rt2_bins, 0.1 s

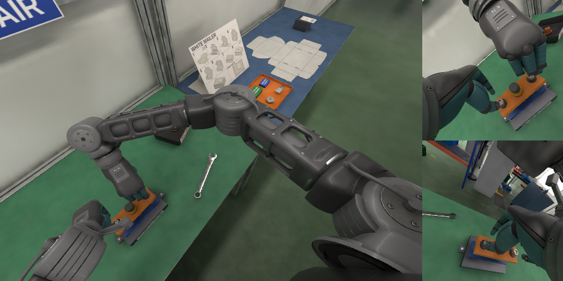R 484 -60 156, 0 0 -100, -97 23 0, 10, tips 15 29 125, 15 64 125, 6 44 74, -10 40 66. L 485 54 155, 1 1 -100, -99 16 0, 11, tips 15 -28 125, 15 -64 125, 6 -44 74, -10 -40 66. Base. Camera 204 -55 701, 35 -43 -83, -78 -63 0

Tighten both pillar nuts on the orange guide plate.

0 128 129 127 128 128 132 229 128 128 128 128 128 128 128 128 128 128 128 128 128 128 128 128 128 128 227 128 128 128 128 128 128 128 128 128 128 128 128 128 128 128
